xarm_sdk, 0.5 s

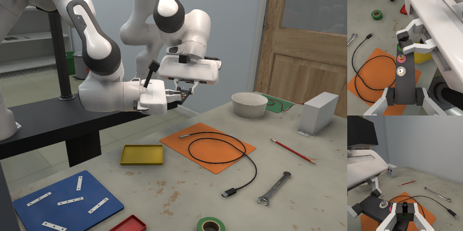R 654 85 195, 55 83 1, 83 -55 0, 7. L 608 156 185, 36 -53 -77, -82 -57 0, 32. Camera 1263 -412 499, -71 56 -43, 62 79 2
right.set_servo_cartesian([654.1, 84.7, 194.9, -10.1, -89.3, -113.6])
right.set_gripper_position(73)
left.set_servo_cartesian([608.2, 155.9, 185.0, 180.0, -39.9, -55.5])
left.set_gripper_position(337)

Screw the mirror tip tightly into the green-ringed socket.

right.set_servo_cartesian([653.8, 85.6, 195.1, -10.2, -89.0, -113.3])
right.set_gripper_position(190)
left.set_servo_cartesian([607.7, 155.2, 184.9, 179.9, -39.9, -55.8])
left.set_gripper_position(0)
